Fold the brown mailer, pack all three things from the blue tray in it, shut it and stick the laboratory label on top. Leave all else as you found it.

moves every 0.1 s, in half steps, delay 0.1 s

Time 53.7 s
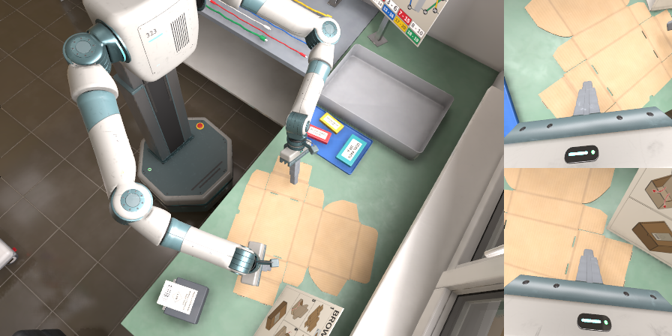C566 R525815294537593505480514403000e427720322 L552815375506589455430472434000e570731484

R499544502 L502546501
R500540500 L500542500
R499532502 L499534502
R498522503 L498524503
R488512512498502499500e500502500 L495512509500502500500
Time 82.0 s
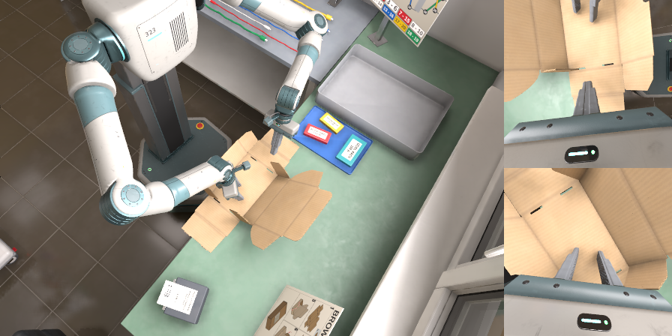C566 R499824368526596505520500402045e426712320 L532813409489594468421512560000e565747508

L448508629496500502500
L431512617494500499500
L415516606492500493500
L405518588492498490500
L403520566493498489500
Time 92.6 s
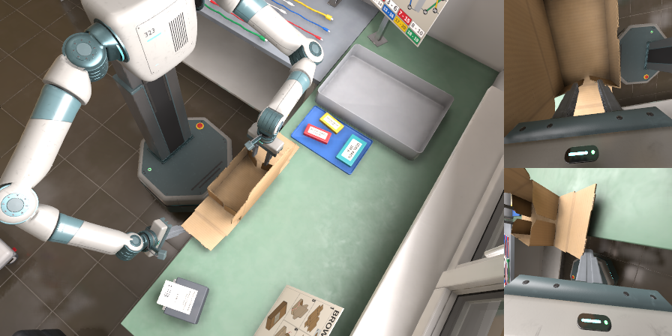C566 R449824332552574542457565438000e354715321 L518807396494600498422496563042e559748475

R537406531504498498500e496458495
R549408535505498499513e504464493
R560418540e523474488
R573430545506498501540e541478482
R584450551506498501535e562484476
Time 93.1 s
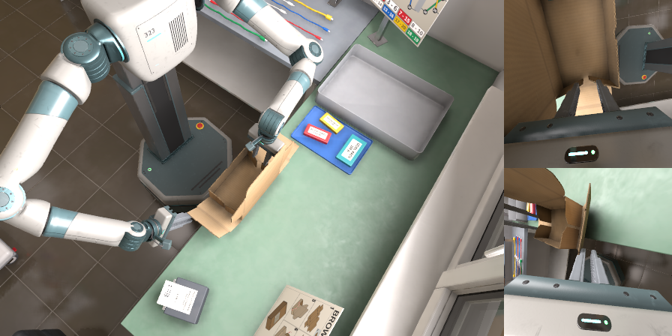C566 R457806338552573544457567439013e353706320 L518807396492600498422495562042e558748475

R590468557505498503528
R591486562501498505500
R586502566498498508500
R572516563487500514500e626458474
R556528558480502518500e655426480 Le498506503
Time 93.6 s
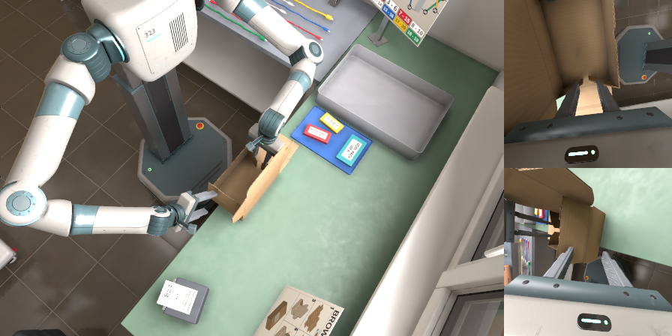C566 R474800350549574546456567440069e370703315 L518807396492600498422495562042e558748475

R539528544474502522500e668406489
R525522533471502525500e657410501
R514518524471502525500e625440508
R508520518468502528500e596482510
R505524512460502532500e585520510
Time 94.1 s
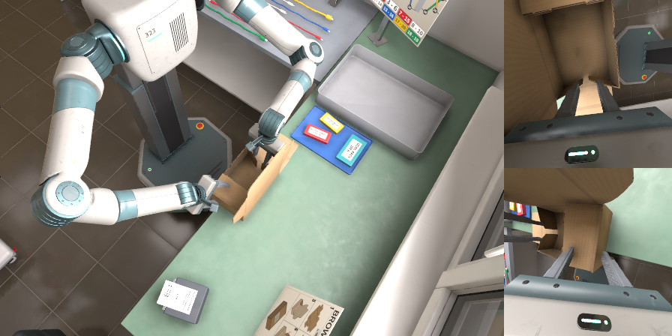C566 R483805359537587532447548430069e401687313 L518807396492600498422495562042e559748474

R504530505456504537496e588542512
R504534500453504537500e599556516
R502540497457504535490e594564522 Le498508503
R498546492467502525500e562574517
R491552488479502516486e526574511
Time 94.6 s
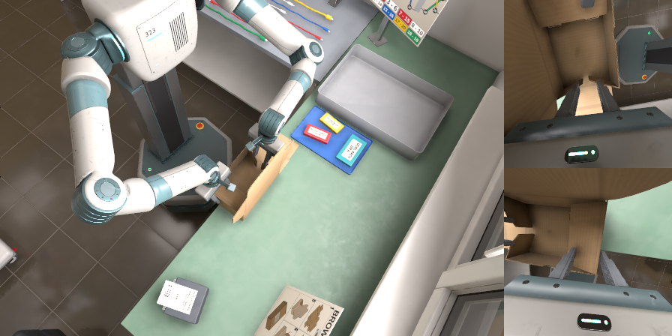C566 R483811361514599503438511422058e420694316 L518807396492600498422495562042e558748474

R486552485e498564503
R484546484496500502484e484552500
R482528483e477528496
R486512485500500500487e481512496
R484508484e483508497
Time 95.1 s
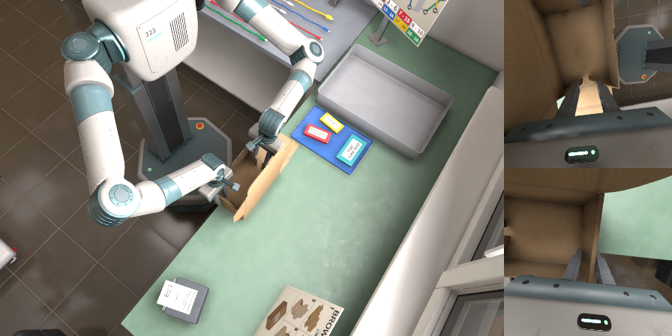C566 R482820358509599494438501422029e421706317 L519807396492600498422495562043e559748474

R486508485498502503490e492502498
R486508487497502505490e503504502
R488510488494502506490
R487518490496502507491
R489526491496504507492
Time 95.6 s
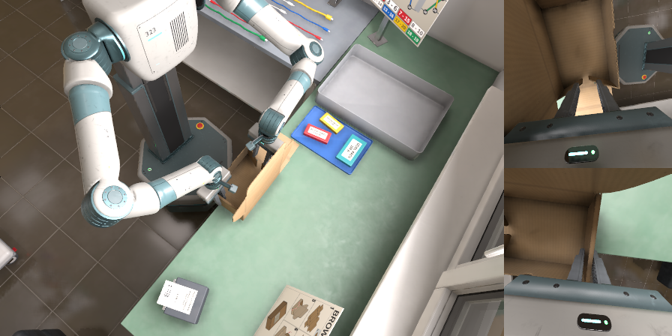C566 R481819357511599495439503421016e418706317 L518808396492600498422495562042e559748474

R489538491497504505492 L500518507
R490546494497504505494
R491546495500504504495
R491540495500504504495
R493528496502504504495
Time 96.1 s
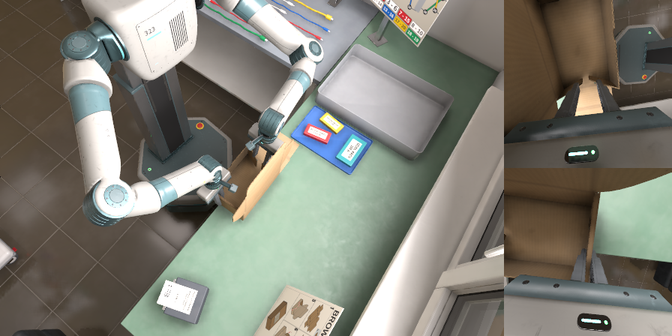C566 R481820357510599493439500421009e419707317 L518807396493600498422495562042e558748474

R493520496
hold
hold
hold
R493518496501506503500 L499508509
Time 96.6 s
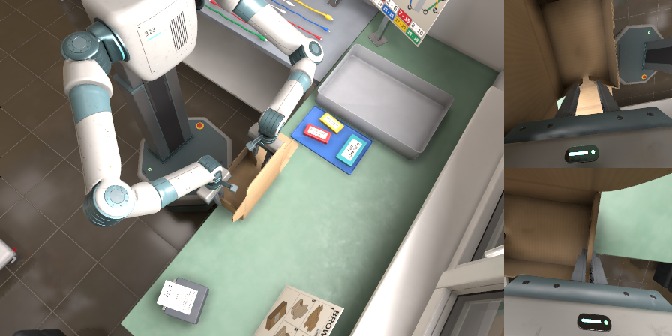C566 R481821357509599493439500420009e419707317 L518808396492600499422495563042e558748474

L500496512
L501480519500498500500
L500466528499496502500
L501458538494484503500
L507460548489470507460
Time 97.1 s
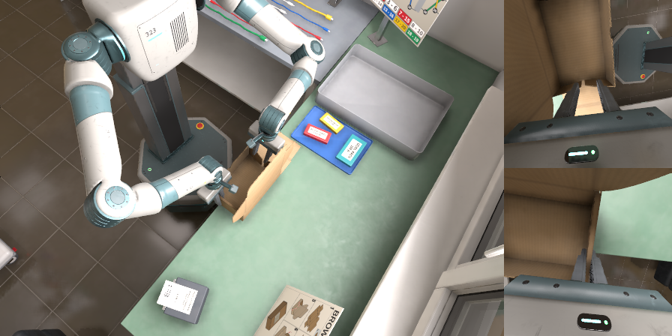C566 R481821356509599493438500422009e419707317 L519805399492600498421495562044e560747476

L512474558483454513460
L518486564476440518460
L522496566472430521486
L524500570470426524500
L529512573475426527500
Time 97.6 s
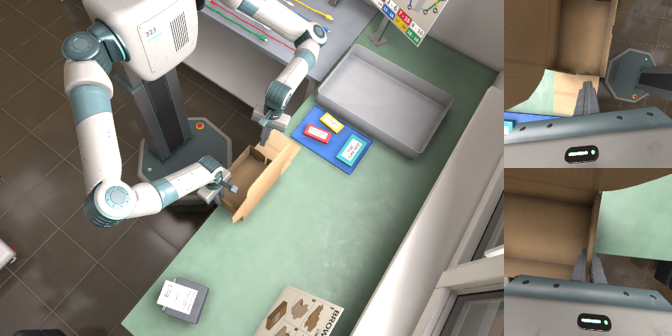C566 R481821356509599493438500422008e419707317 L521800411487597481406494532000e563750500

L535526578481428533500
L544546583486430540500
L550560589491432548500
L554570594493434552500
L556576595496434555500
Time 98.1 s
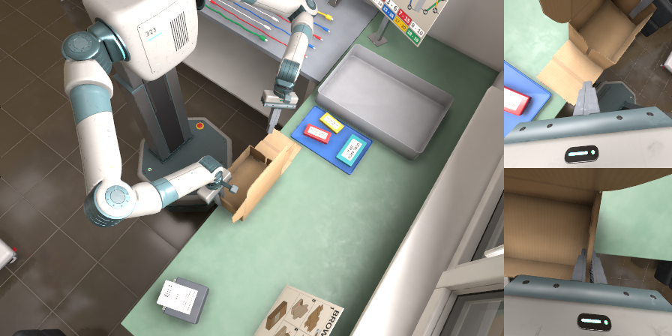C566 R481821356508599493437500422008e419707317 L529806428479588458406470483000e557751539

L555580592497436554500
L551582583496438551500
L537588556497452537500
L515590522497466526500
L483574474499480513500
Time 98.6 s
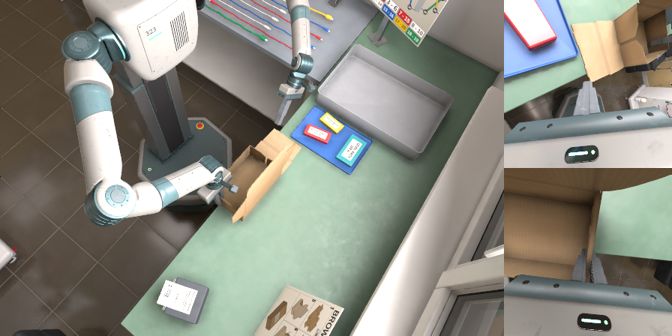C566 R481821356508599493437500422008e419707317 L539824447470577443440438449000e549744564

L456552440
L457526443
hold
hold
hold
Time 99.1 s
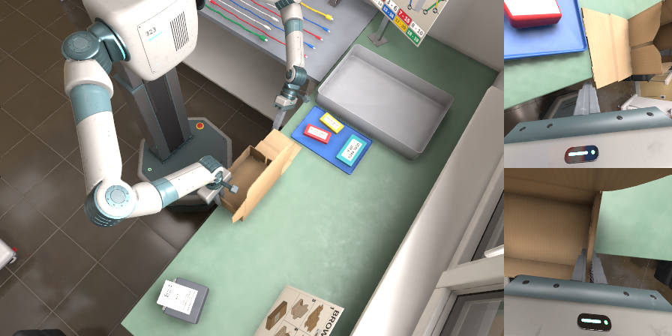C566 R481821356508599493437500422008e419707317 L534834439470574440449435444000e545755559

hold
hold
hold
L497498498
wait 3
L500474496
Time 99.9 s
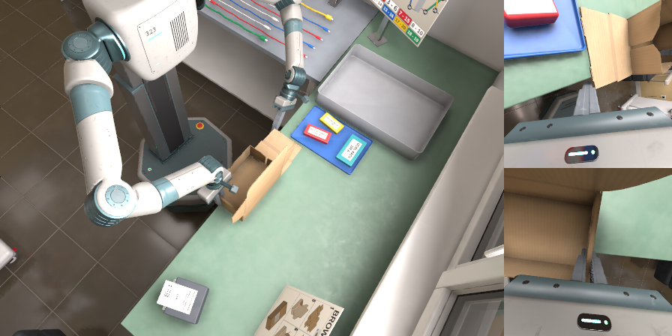C566 R481821356508599493437500422008e419707317 L534834439470574440449435444000e545755558

L502450492
L504428489
L500422484500502500500
L495416476497502501500
L489410468
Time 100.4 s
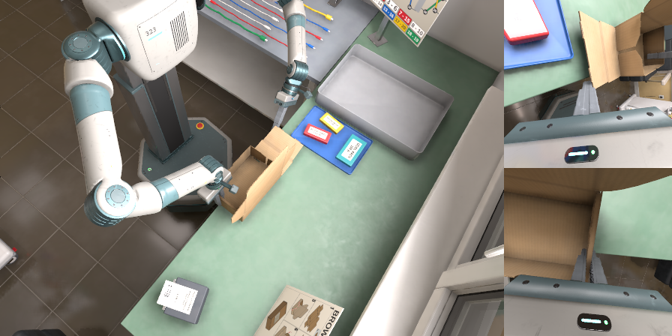C566 R481821356508599493437500422008e419707317 L535823437470575440448435444000e547751559

L480408456498500503500
L475408444498500503513
L471418430499502506500
L470432420499502506540e524522424
L466452408501502505535
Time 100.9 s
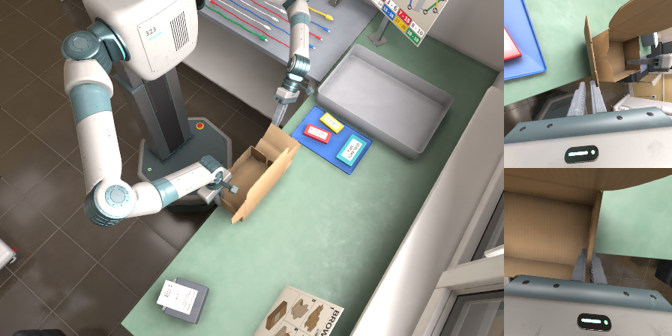C566 R481821356508599493436500423008e419707317 L531804427468573439450433446027e551750553

L460468402502502504527
L453486401503502502500
L450500404507502500500
L447520416518500489500
L450532431528498479500
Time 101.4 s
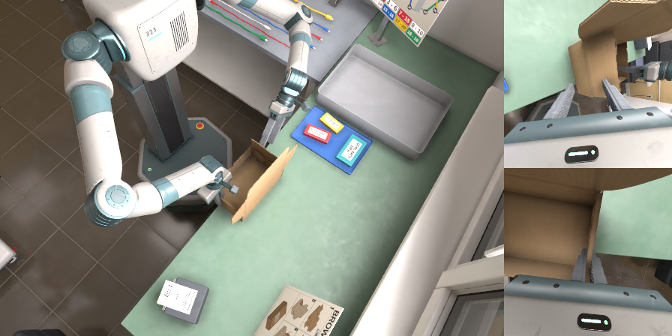C566 R481821356508599493437500423008e419707317 L522800407465574443450434444069e554759532

L460536449537496468500
L470534464543496462500
L481532477546496460500
L490530489548496458497
L498532496548496458500
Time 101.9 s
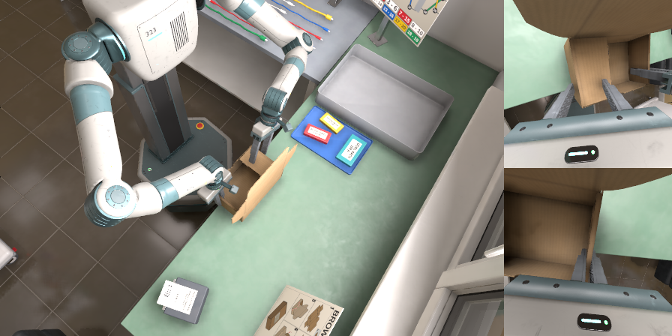C566 R481821356508599493437500422008e419707317 L516807397485593466440464429069e554763501

L502538504545496462492
L507546508536498470500
L509554512523498481486
L512554516
L512550516505500496483
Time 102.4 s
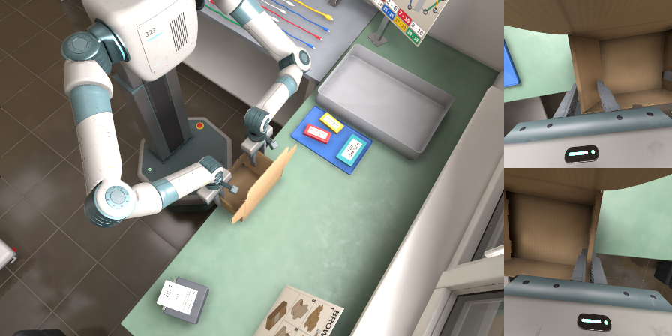C566 R480821356508599493437500422008e419707317 L517814398506599492437497422045e550762478

L515534518
R495518501 L510520515500500500490
L512508516500500500487
L512508516501500498490
L511508513504500498490
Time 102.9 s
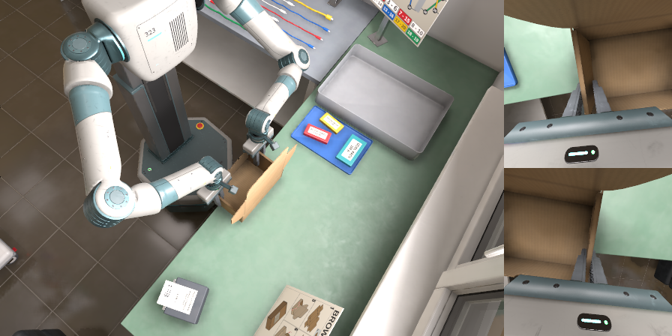C566 R480821356508599493437500422008e419707317 L518820400506599491437497422023e550764482

L509508512505500496490
L509514512506500497490
L507522511505500496490
L507534511505500496491
L507544508505500496492
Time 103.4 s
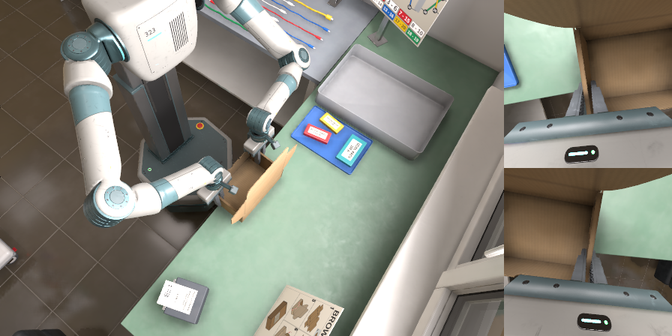C566 R480821356508599493437500422008e419707317 L519819401506599491437497422015e550764483

L505548507506500497493
L501540505503498499495
L501524505502498501495e500502507
L501514505501498503495
L501512505
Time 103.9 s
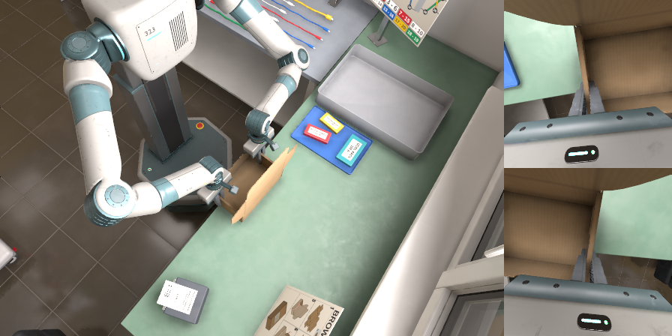C566 R480821356508599493437500422008e419707317 L519821401509599493437500423009e549764482

hold
hold
R516516484 L522510485
R537514464e522500506 L544510468
R558512448e530498508 L563508451
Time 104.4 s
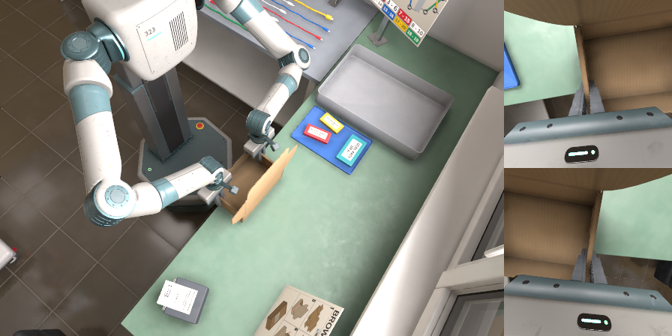C566 R481821355508599493437500423009e419707317 L520821400508599493437500423009e550763482

R564512442e536492509 L569508445
R565510441e533500510 L572506445
R564508442e535500511 L569504445
R564506442 L568504447
R559504446 L564502449
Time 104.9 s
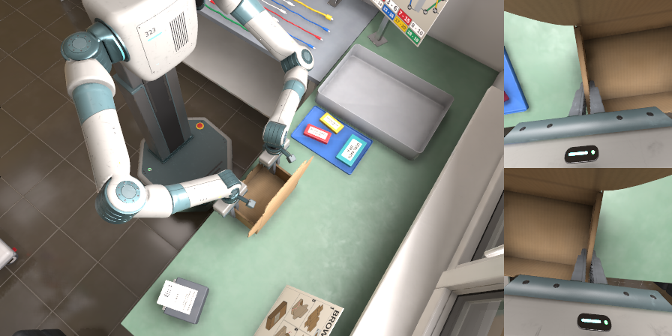C566 R496821344507600494437500422009e426705319 L535821389508599493436500423009e552758476

R541504461 L547502467
R521504480 L525502485
hold
L503502502
hold
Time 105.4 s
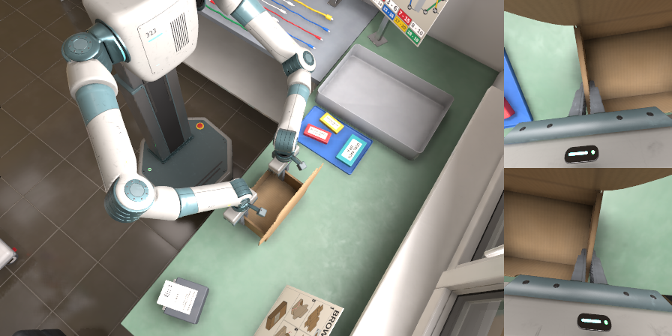C566 R503821338507600494437500422008e430706321 L542821383508599493437500423009e552756472

hold
R499498502500500500500
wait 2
L501502503500498500500
R499500502500500500517 L501502503500498500517
R497500501498498499500
R498502499 L501500503
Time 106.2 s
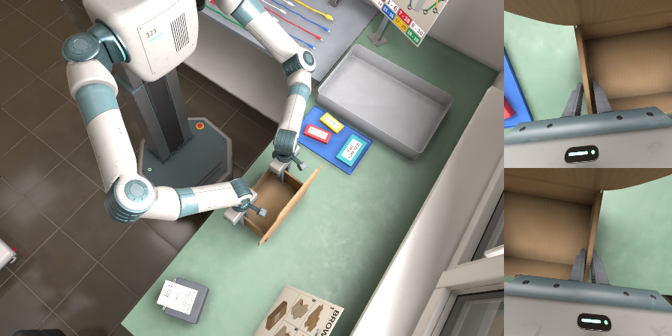C566 R503821338507600494437500423025e430706321 L542822383508599493437500422026e552756472

hold
R500492500 L499488502
R504470498 L503468499
R510444492 L506442494
R516418488500502500500 L511418490500502500500
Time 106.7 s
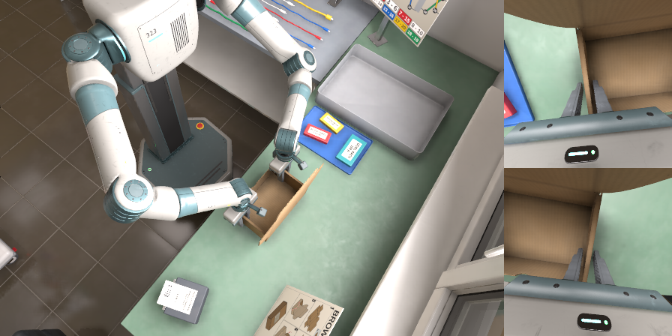C566 R503818337508599494437500422025e430705320 L543819383508599493437500422026e552755472

R515410483e498450496 L513408489
R510420476500502500500e496452495 L518418497
R503444471500502500500e491466495 L523440504500502500500
R496476475e489492498 L523474511
R494502483e498506499 L519500511
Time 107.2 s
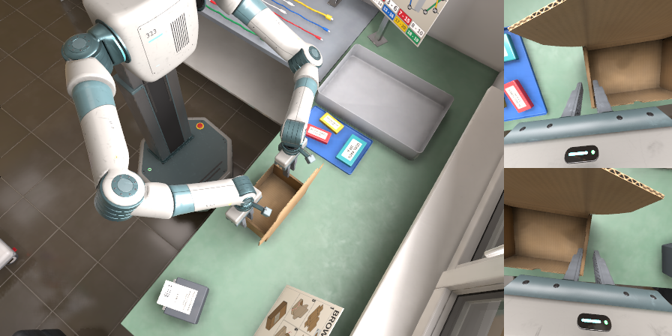C566 R506803332508599494436500423025e428695319 L546803382508599493436500423026e556748469

R497522494e503520502 L506522506
R502530504 L497530498
R507534511 L491534492
R508538514 L490540489
R509540512 L490540489
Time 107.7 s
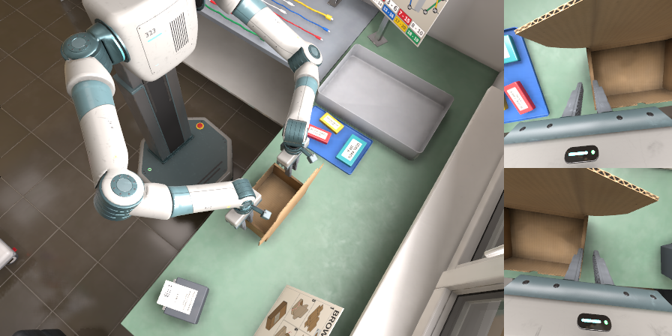C566 R505805331508599493436500423024e428697319 L548805382508599493436500423025e557748470

hold
hold
R500518504 L497518501
R492494498501498498500 L504496509502502501500e509492512
R480466486502488497500 L513474526502512501500e522478526
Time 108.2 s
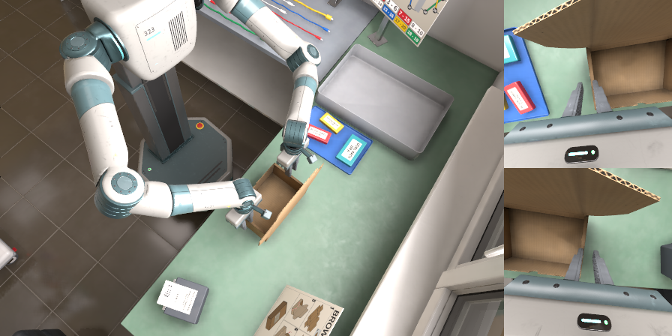C566 R505805331507599493436500423024e428698319 L548805382508599493436500423025e556748469

R467440476502476492504 L525456545503528499540
R459424467505452487500 L537452563504554498540
R454424464507432483500 L543464574505578499540
R458436457509420480500 L554482573507590500525
R463444453511416481500 L560494568509592501500
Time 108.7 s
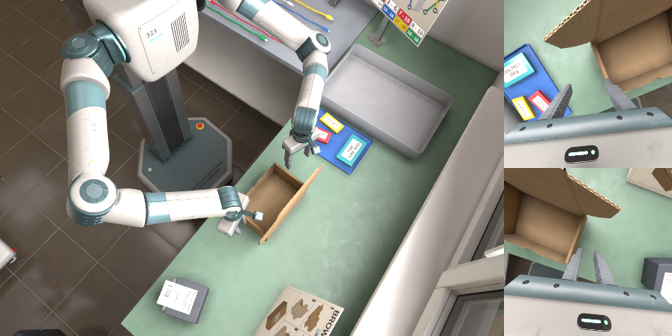C566 R499793324516599501462507408029e413692315 L554798393506600494414502449091e563742479

R473450452511416477500e417532491 L571502560509588501500e523476536
R485450450510414471500e430564496 L585506552507582500500e528462547
R501452450509414464515e453592501 L601510545506576501500
R525454450509416457500e486612508 L616514535504568500500
R546458453510422450500e524616514 L624518526503560502500
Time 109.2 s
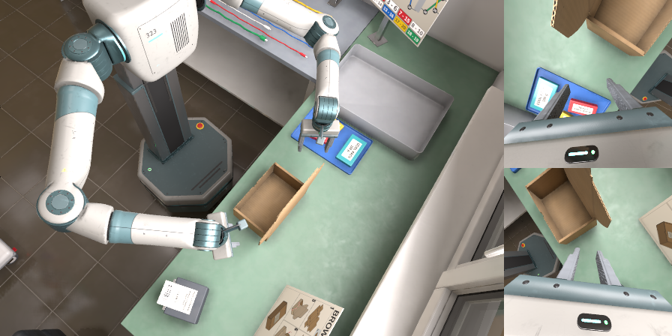C566 R496783313528593523525516405044e395700313 L572799404503600497400503509091e570734491

R558466455511428449500e557610522 L623520519502552501500
R563472460511434449500e592582521 L618520516502548501500
R558478469510444455500e604554524 L618520516503548499500
R548482477508456463500e605526522 L626520518503552499500
R532486489503470474500 L624532526503546499500
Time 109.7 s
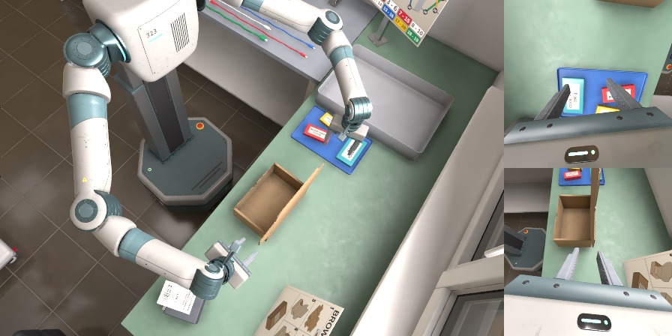C566 R508776304540578549571507430044e406719316 L598804408500600499411500546091e572729491

R516492496 L611552539503538499500
L578552536501524498500
L542534527
R498496503500500500500 L515514511
hold
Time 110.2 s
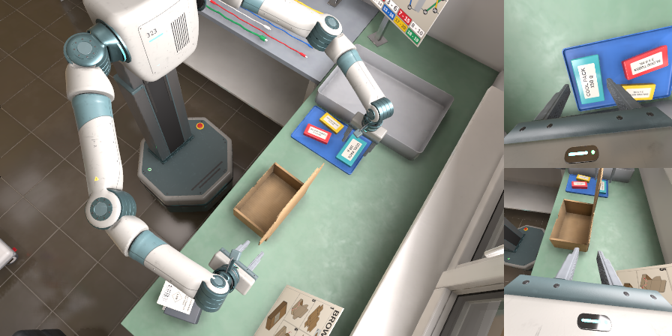C566 R511775303542573554578501438044e414721318 L616812414499600500423499563091e571729485

hold
R499500502
hold
hold
hold
hold
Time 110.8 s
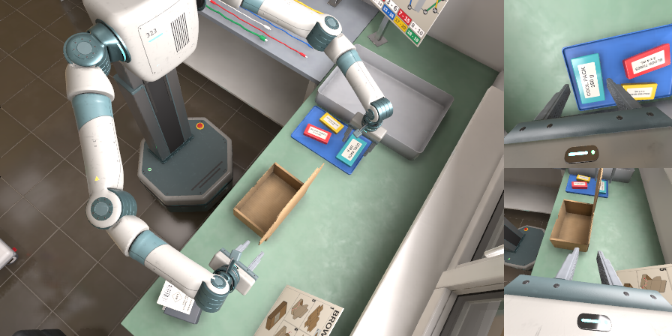C566 R511775303542573554578501438044e415720318 L616813415500600500423500564091e570729485

R495498504 L498498503
R494498503 L497498505
hold
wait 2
L496518502500496500500
L495540504500492500500
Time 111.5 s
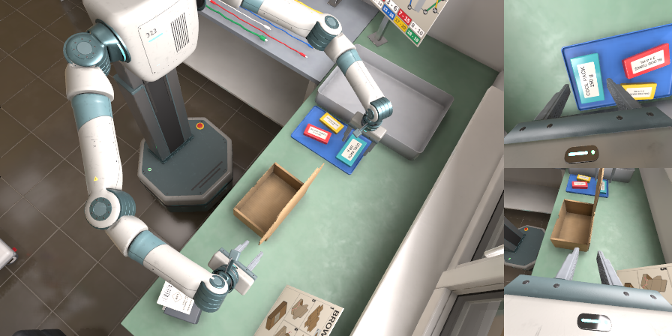C566 R511775303542573554578501438044e414721318 L616813415500600500423500564091e571729486

L494550506
L497544505500494500500
L498526503
R498496503
hold
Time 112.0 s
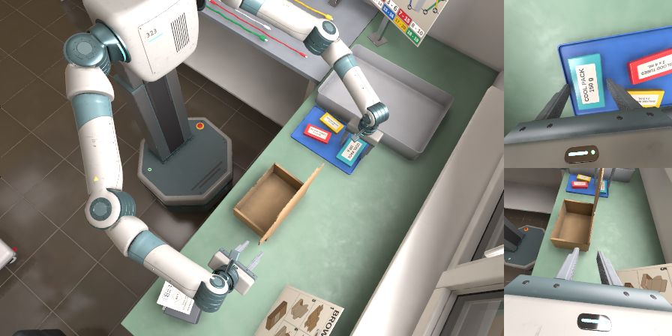C566 R511775303542573554578501438044e414721318 L616822415500600500420500560091e569734484

L498498503498500499497
hold
L499500502500500500497
hold
L497498501500500500497
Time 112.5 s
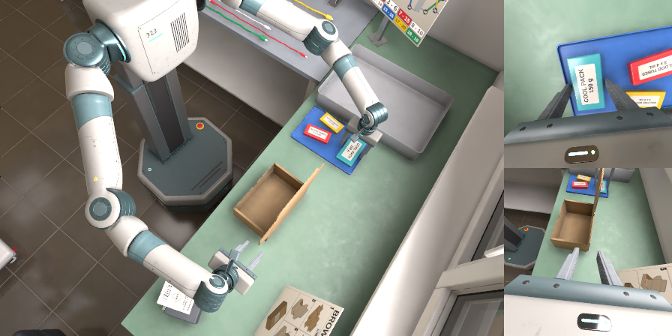C566 R511775303542573554578501438044e414721318 L616822416500600500420500560085e569734485

hold
L498498503500500500497
hold
L499498502500500500497
hold
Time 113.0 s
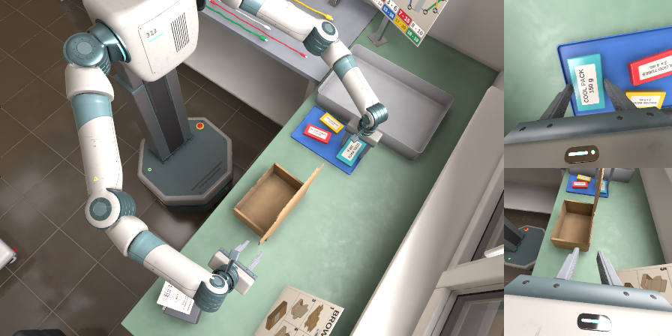C566 R511775303542573554578501438044e414721318 L616822415500600500420500560079e568734484

L497498501500500500497
hold
L496496502500500500497
hold
hold
hold
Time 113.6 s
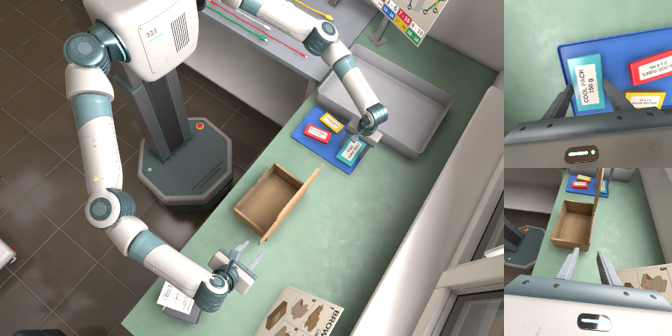C566 R511775303542573554578501438044e414721318 L616822415500600500420500560075e568734484

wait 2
L499498502
L499492502
L495470501
L487442499
L463428492498502499500
L436428486
L403438476500504500500e511484518
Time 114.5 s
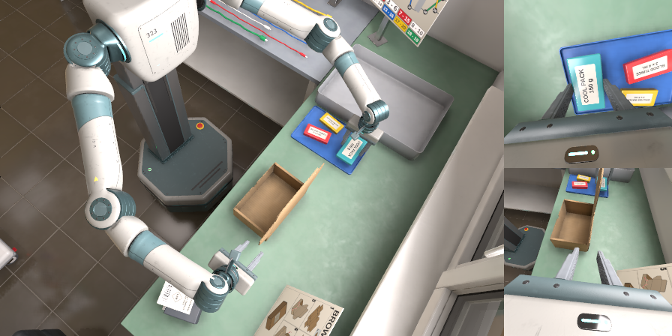C566 R511775303542573554578501438044e414721318 L614815415500600500420500560075e570731487

L380446467501506503500e506488506
L364452463501506503500
L358458461501506503500
L354462461
L353468458
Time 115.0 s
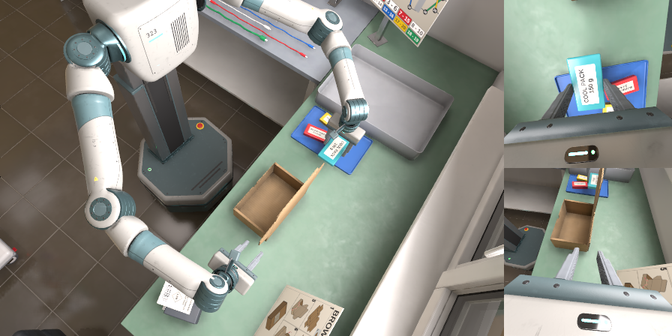C566 R511775303542573554578501438044e414721318 L590804407501600500422501563075e572729491

L357474451
L363480441
L372486425e469510410
L382492408e460508393
L391494397e451504381
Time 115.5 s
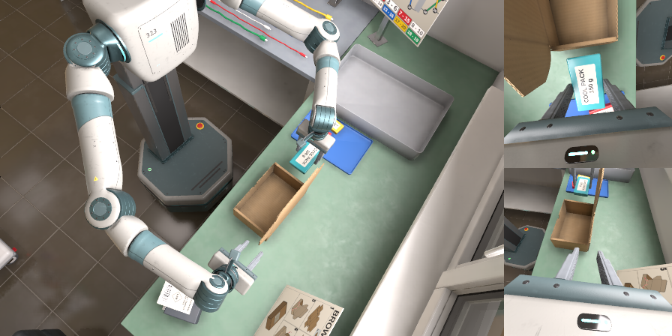C566 R511775303542573554578501438044e414721318 L561799395500600500423500564075e568732480

L395496390
L398496389
L399496388
L399496388
L405496393
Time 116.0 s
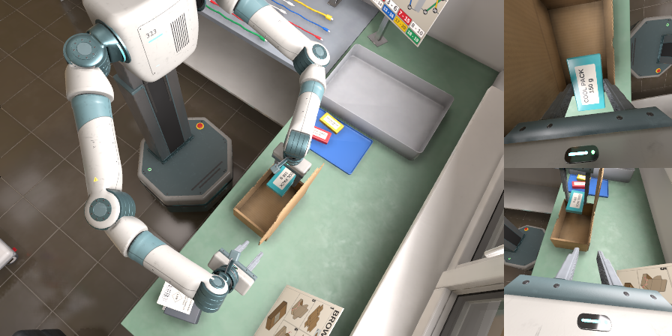C566 R510775302542573554578501438044e414721318 L539799371499600501423499564075e557733455

L431496427
L463496464
hold
hold
hold
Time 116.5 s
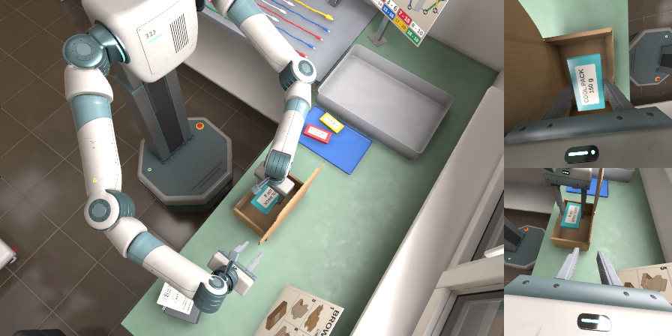C566 R510775302542573554578501438044e414721318 L527799356500600500423500564075e546732440

hold
hold
L501526503
L504554505
L503576506
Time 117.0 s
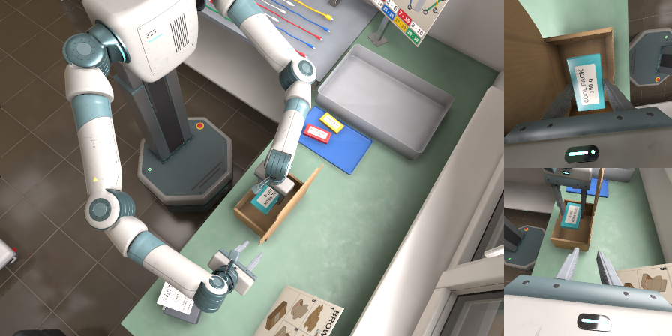C566 R510775302542573554578501438044e414721318 L527800356500600500423500564075e545733440

L504578505498502499500
L502574504
L502568504
L500554504e483520497
L501538505
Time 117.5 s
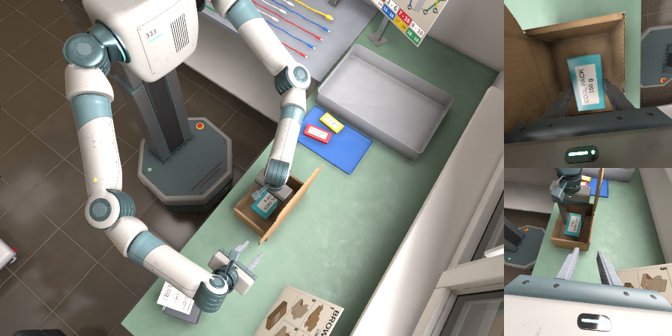C566 R510775302542573554578501438044e414721318 L527816357500600500423500564075e542741441

L501520503
L501510503500500500511
hold
L501500503
L500500504
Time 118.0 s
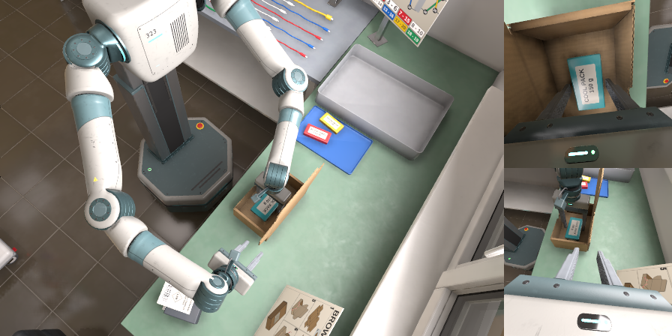C566 R510775302542573554578501438044e414721318 L528822357500600500424500564086e540742441

hold
hold
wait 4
L502496504
hold
hold
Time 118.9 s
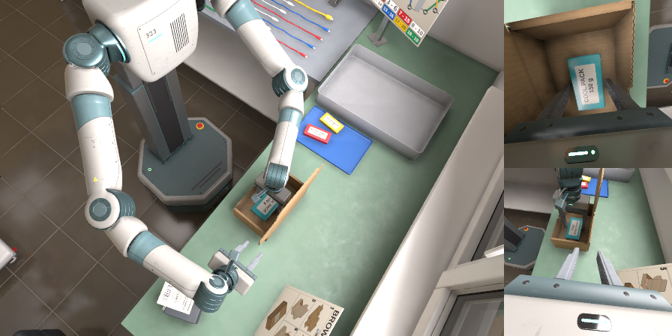C566 R510775302542573554578501438044e414721318 L528822357500600500424500564086e540743441

hold
L498460503
L500422504
L507398508
L514400520500498500485
